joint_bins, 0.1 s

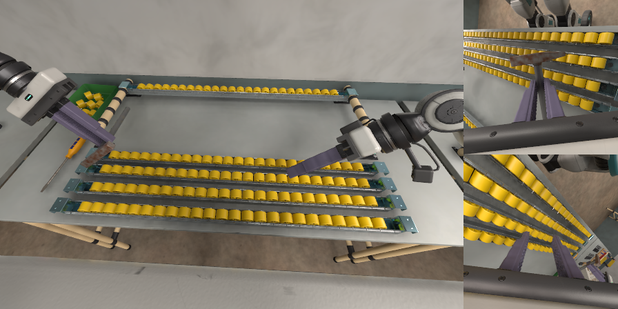R joints 44 66 -47 120 105 -69 14, 376 -146 141, -1 66 -75, -48 66 58, 47. L joints 55 67 -45 84 111 -101 33, 428 344 165, -14 -56 -82, -31 81 -50, 15. Torso joints 385. Base. Head 3 54. Camera 143 4 524, 58 3 -81, 5 -100 0

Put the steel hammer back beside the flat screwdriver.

131 127 125 132 117 120 115 93 127 132 128 123 120 126 113 0 128 128 128 128 128 128
